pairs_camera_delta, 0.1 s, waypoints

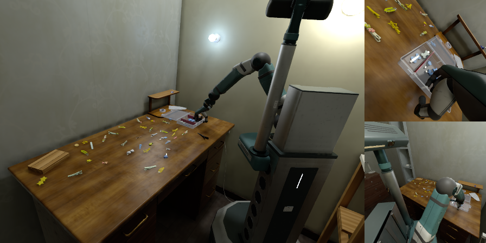R 138 11 1425, 16 91 39, -84 -8 54, 15, tips 17 26 107, 17 68 108, 6 44 74. Base. Camera 1342, 8 -91 -41

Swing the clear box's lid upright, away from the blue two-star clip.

position x=-3 y=-4 z=+0 rotation rx=-0.2 ry=-0.1 rz=+0.1 grip=+1 thumb thumb_x=+0 thumb_y=-1 thumb_z=+0 index index_x=+0 index_y=-1 index_z=+0 middle middle_x=+0 middle_y=+0 middle_z=+0 | base forward=-1 left=+0 turn_left=+0.0
